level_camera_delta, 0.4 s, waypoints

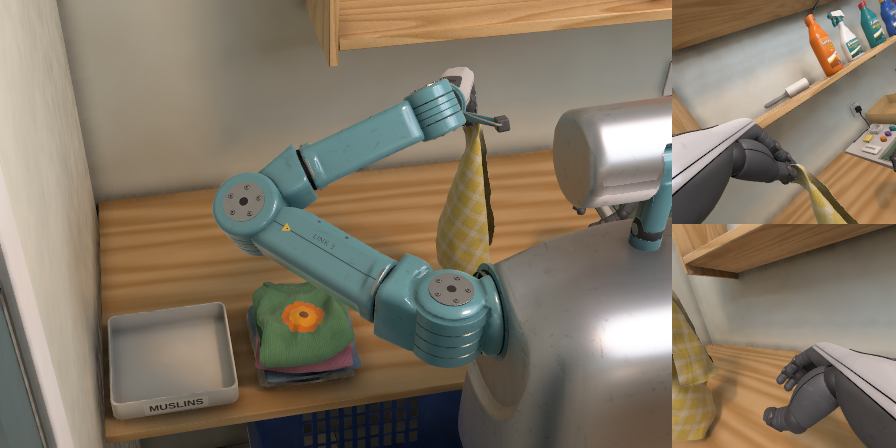R 451 1083 1327, -75 64 -17, -29 -9 95, 36, tips 15 21 124, 21 72 125, 4 72 125. L 213 847 1277, 28 87 39, -5 42 -91, 0, tips 16 -43 125, 22 -55 127, 5 -44 124. Base. Camera 1234, 1 64 77, 100 -1 0

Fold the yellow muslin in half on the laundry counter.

R495502506499502503501t500500500i500500500m500501500 L496504510502484497500t503463481i497528486m500509494
